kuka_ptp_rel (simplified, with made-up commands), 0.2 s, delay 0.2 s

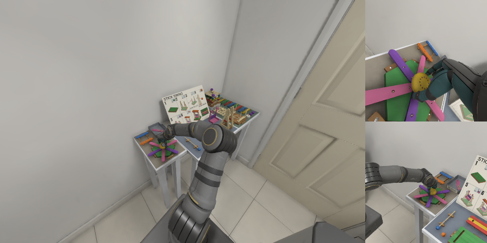R joints 86 42 60 108 -32 21 -17, 478 -221 821, 0 0 -100, 100 1 0, 32, tips 13 6 105, 13 65 106, 5 37 53. Torso joints 453. Base. Camera -1 94 1440, 54 -58 -60, -73 -68 0

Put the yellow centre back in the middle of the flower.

PTP_REL {A1 -0.06, A2 0.12, A3 -0.21, A4 0.07, A5 -0.08, A6 -0.20, A7 -0.05}
GRIP(17.9)
SET_thumb({thumb_x -0.3, thumb_y -13.0, thumb_z 0.8})
SET_index({index_x -1.4, index_y 12.3, index_z 2.1})
